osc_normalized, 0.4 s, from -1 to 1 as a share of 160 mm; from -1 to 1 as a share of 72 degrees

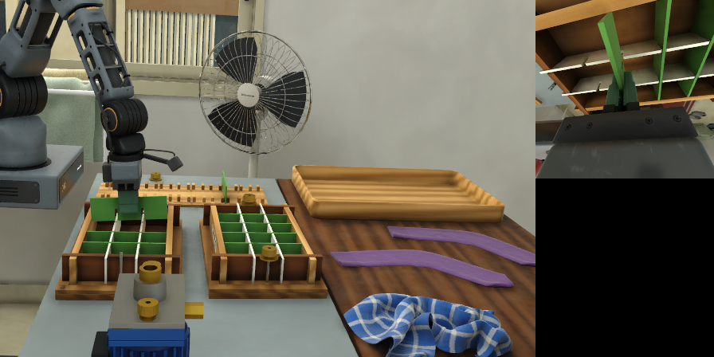R 356 -241 104, 6 0 -100, 6 -100 0, 3. Base. Camera 534 -1605 563, 8 96 -27, 100 -6 7

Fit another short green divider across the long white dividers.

[-0.014, -0.001, -0.037, 0.000, 0.007, 0.000, 0.99, 0.000, 0.000, 0.000]
